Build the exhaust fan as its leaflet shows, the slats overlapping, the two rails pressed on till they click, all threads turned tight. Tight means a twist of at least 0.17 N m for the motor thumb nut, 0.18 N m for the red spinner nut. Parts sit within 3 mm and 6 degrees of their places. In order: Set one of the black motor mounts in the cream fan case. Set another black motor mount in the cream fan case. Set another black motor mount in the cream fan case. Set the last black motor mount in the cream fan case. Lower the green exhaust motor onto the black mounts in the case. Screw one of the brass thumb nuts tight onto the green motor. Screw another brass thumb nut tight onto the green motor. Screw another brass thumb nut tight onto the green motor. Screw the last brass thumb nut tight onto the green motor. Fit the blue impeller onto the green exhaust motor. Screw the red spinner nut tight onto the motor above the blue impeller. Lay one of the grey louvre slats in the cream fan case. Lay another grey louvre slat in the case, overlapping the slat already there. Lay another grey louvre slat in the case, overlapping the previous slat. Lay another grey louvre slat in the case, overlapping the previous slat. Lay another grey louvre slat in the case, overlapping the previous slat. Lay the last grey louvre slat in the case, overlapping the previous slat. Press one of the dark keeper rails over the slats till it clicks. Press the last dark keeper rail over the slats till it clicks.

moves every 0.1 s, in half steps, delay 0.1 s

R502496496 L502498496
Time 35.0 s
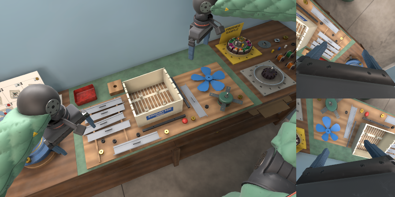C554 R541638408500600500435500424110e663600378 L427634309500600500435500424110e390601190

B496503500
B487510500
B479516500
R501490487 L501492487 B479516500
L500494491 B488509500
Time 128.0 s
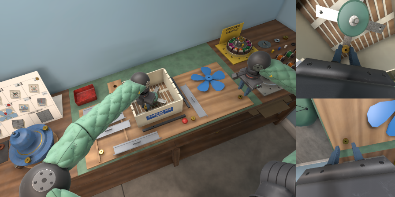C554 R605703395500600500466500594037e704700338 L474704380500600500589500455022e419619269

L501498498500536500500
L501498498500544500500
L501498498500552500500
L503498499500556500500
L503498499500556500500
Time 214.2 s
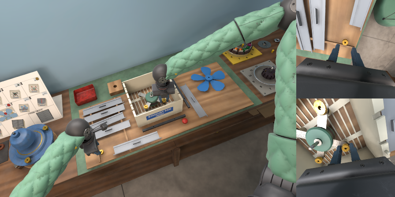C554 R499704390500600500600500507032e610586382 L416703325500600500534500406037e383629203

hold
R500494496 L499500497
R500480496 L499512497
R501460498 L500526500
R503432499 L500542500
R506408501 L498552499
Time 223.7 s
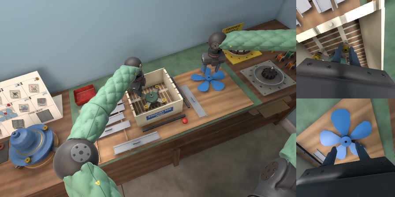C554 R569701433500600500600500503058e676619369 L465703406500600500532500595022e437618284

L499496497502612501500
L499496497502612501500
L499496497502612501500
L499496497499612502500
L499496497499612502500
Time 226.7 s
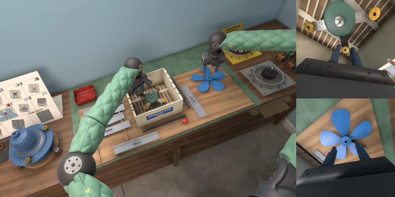C554 R569701433500600500600500503058e676619369 L465703405500600500433500426031e427640284

L501496498502388501500e517490510
L499494497503390499500
L500496496501390498500
L500496496501390498500
L501496498500390500500e522490514
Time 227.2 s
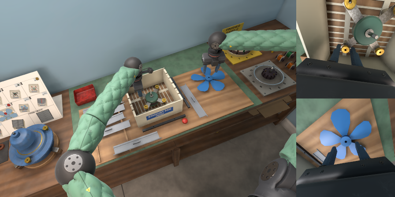C554 R569701433500600500600500503058e676619369 L465703405500600500531500405031e429636283

L501496498500390500500
L501496498500388500500
L500496496501388498500
L500496496501390498500e520490514
L499496497500390500500
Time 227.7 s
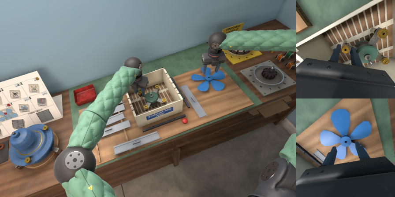C554 R569701433500600500600500503058e676619369 L465704405500600500598500478031e431630283

L501496498500390500500
L502498496500386500500
L499496497500390500500
L501494498501390498500e528484515
L500496496501390498500
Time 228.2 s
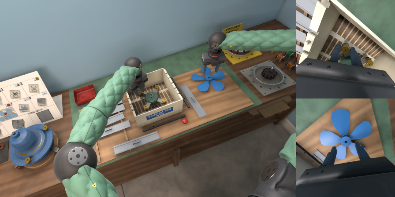C554 R569701433500600500600500503058e676619369 L465704406500600500568500573031e434624284

L500494496500390500500
L499498497500388500500
L501496498500388500500
L502496496500390500500
L499496497500390500500
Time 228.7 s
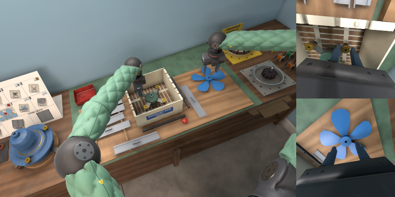C554 R569701433500600500600500503058e676619369 L465704406500600500471500596031e440615284

L499496497501396498500
L501496498501436498500
L502496496500478500500
hold
L499496497500500500500
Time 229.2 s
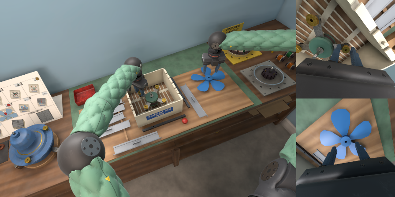C554 R569701433500600500600500503058e676619369 L465703406500600500422500563031e444610285

L499496497500502500469
L500496496500516500500
L500496496500536500500
L499498497500568500500e494534513
L501498498500594500500
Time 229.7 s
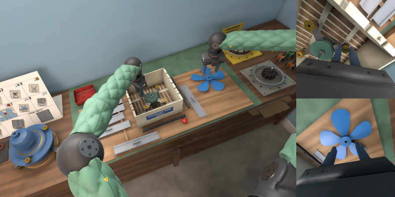C554 R569701433500600500600500503058e676619369 L465703405500600500435500576023e443611285

L502498496502610501500
L502498496502612501500
L502498496500612500500
L502498496500610500500
L502498496500612500500
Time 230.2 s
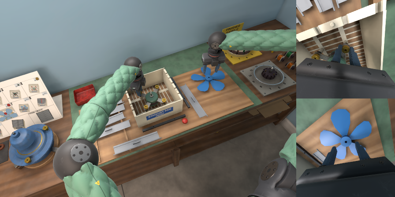C554 R569701433500600500600500503058e676619369 L465703406500600500531500595023e437618284

L502498496500610500500
L502498496500610500500e497542512
L502498496500612500500
L500498496502614501500
L500498496502610501500
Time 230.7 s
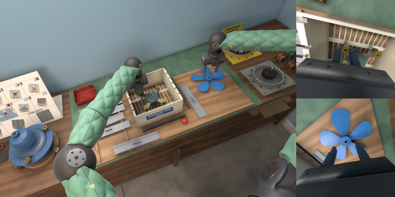C554 R569701433500600500600500503058e676619369 L465703406500600500598500521023e433626284

L500498496500610500500
L500498496499612502500e506534516
L500498496499610502500
L500498496499610502500
L500498496502612501500
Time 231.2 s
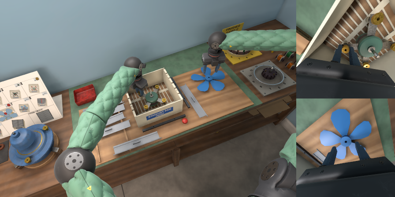C554 R569701433500600500600500503058e676619369 L465703406500600500568500427023e430632284

L500498496502612501500
L500498496500612500500
L500496496499612502500e511524514
L499496497502612501500
L499496497500612500500
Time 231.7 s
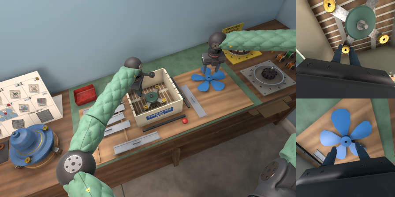C554 R569701433500600500600500503058e676619369 L465703406500600500471500404023e428638284

L499496497500612500500
L499496497502612501500
L499496497502612501500
L499496497502604501500
L499496497502566501500e513510515
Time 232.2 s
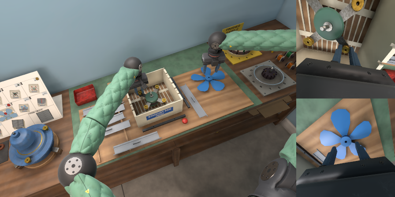C554 R569701433500600500600500503058e676619369 L465703405500600500403500476023e427643284

hold
hold
hold
L501498498500484500510
L501498498500464500508
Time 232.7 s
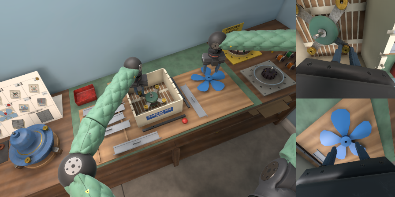C554 R569701433500600500600500503058e676619369 L465703405501600500400501494023e427643284

L501498498500432500500
L499498497500402500500
L502498496500390500500
L502496496500390500500
L502496496500390500500
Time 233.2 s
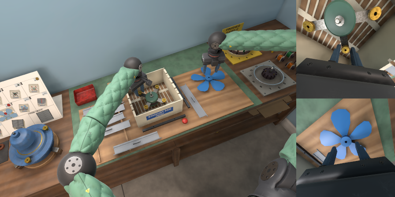C554 R569701433500600500600500503058e676619369 L465704405500600500433500426031e427641284

L499496497500388500500e518492513
L501496498501390498500
L499496497500390500500
L500496496500388500500
L501494498502390501500
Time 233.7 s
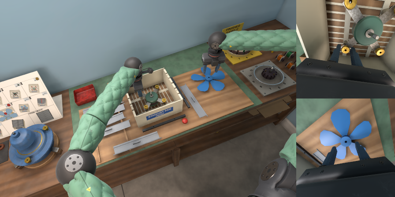C554 R569701433500600500600500503058e676619369 L465704406500600500531500405031e429637284

L499496497501390498500e519486511
L500496496501390498500
L500496496500390500500
L502498496500390500500
L501496498500388500500
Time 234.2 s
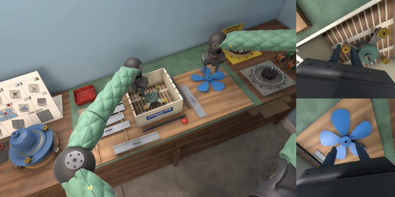C554 R569701433500600500600500503058e676619369 L465704405500600500598500478031e431630283

L501496498500390500500
L501496498500388500500
L502496496500388500500
L499494497500388500500e527484513
L500496496501388498500
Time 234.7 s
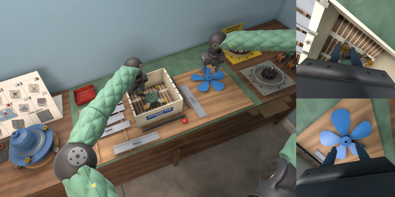C554 R569701433500600500600500503058e676619369 L465704405500600500568500574031e434624284

L499496497501390498500
L499498497500390500500
L501496498500388500500
L502496496500390500500
L502496496500390500500e537484519
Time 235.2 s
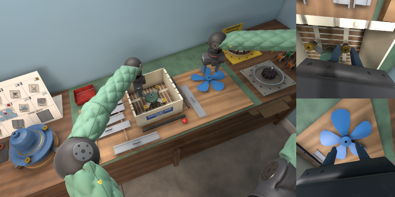C554 R569701433500600500600500503058e676619369 L465704406500600500471500596031e439616284

L499496497500398500500
L499496497500436500500
L500496496500478500500
hold
L499496497
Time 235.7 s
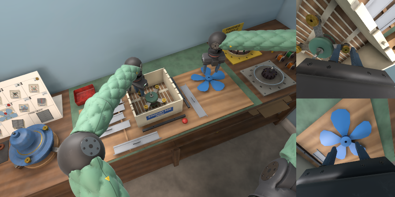C554 R569701433500600500600500503058e676619369 L465704405500600500422500562031e444610285

L501496498500504500469
L501496498500516500500
L502498496500534500500
L500498496500566500500
L502498496500596500500
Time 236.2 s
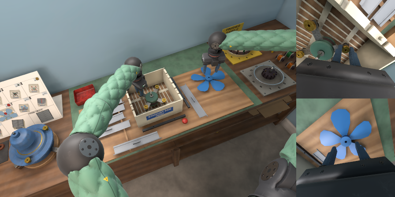C554 R569701433500600500600500503058e676619369 L465704406500600500436500576023e443611285

L502498496500608500500
L502498496500612500500
L502498496500614500500
L502498496500612500500
L502498496501612498500e492544512
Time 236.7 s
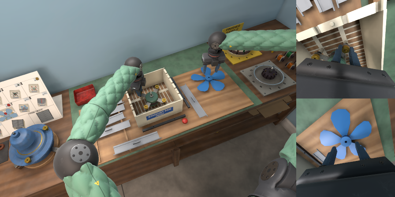C554 R569701433500600500600500503058e676619369 L465704406499600500531500595023e437619284

L502498496501610498500
L502498496500610500500
L502498496500614500500
L502496496500614500500
L500496496500612500500
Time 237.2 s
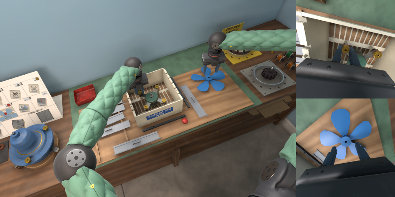C554 R569701433500600500600500503058e676619369 L465704406500600500598500521022e432627284

L500496496500610500500
L500496496500612500500e503534512
L500496496500610500500
L500496496500610500500
L500496496500610500500
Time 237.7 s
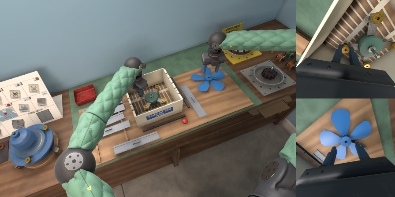C554 R569701433500600500600500503058e676619369 L465704406500600500568500427022e430633284

L500496496500612500500
L500496496502612501500
L502496496502612501500e509522513
L502496496500610500500
L502496496500610500500
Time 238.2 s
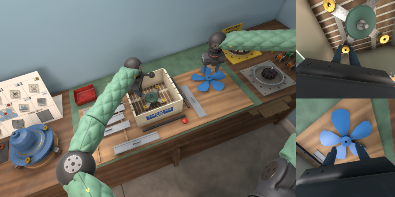C554 R569701433500600500600500503058e676619369 L465704406500600500471500404022e428638283

L500496496500612500500
L500496496500612500500
L500496496499614502500
L502496496502604501500
L502496496500566500500
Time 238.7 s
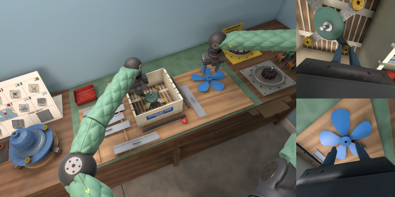C554 R569701433500600500600500503058e676619369 L465704406500600500403500476022e427643284

L500496496500524500500
hold
hold
L502496496500500500500
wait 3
L502496496500500500500
hold
hold
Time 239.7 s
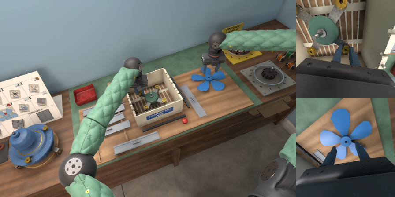C554 R569701433500600500600500503058e676619369 L465704406500600500400500497022e427644284

hold
L500496496500482500510
L500498496500460500509
L500498496500430500500
L502496496500402500500
L501496498500390500500
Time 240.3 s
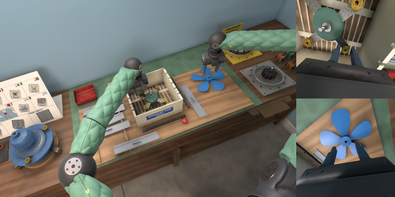C554 R569701433500600500600500503058e676619369 L465704405500600500409500459031e427644284

L501498498501390498500
L501498498501392498500
L502496496500388500500e518492513
L502496496500388500500
L501494498501390498500
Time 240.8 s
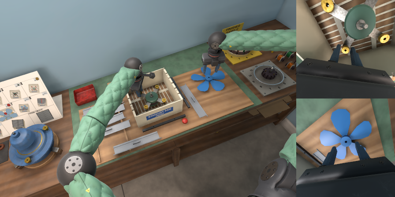C554 R569701433500600500600500503058e676619369 L465704405500600500489500401031e428640284

L499496497501388498500
L499498497500390500500e518492513
L499496497500390500500
L499494497500388500500
L500496496501388498500
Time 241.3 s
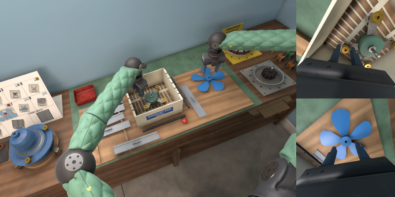C554 R569701433500600500600500503058e676619369 L465704406500600500580500440031e429635284

L502496496501388498500e520490514
L499496497500390500500
L499496497500388500500
L501496498500388500500
L502496496500390500500
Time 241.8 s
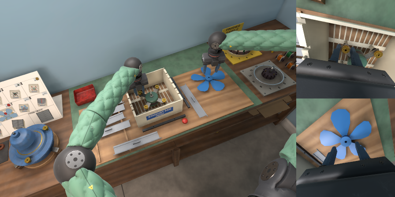C554 R569701433500600500600500503058e676619369 L465704406500600500592500540031e431629284

L502496496500390500500
L500496496500386500500e526484514
L501496498500388500500
L501496498500388500500
L499496497501388498500
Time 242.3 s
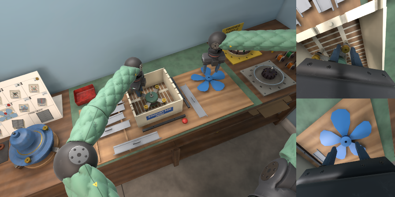C554 R569701433500600500600500503058e676619369 L466704406500600500513500599031e435622284

L499496497501388498500
L500496496500392500500
L502496496500398500500e536484519
L501496498500436500500
hold
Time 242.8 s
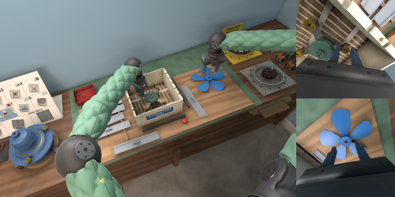C554 R569701433500600500600500503058e676619369 L465704406500600500425500566031e441614284

hold
hold
L500496496500516500469
L502496496500536500500
L502498496502568501500
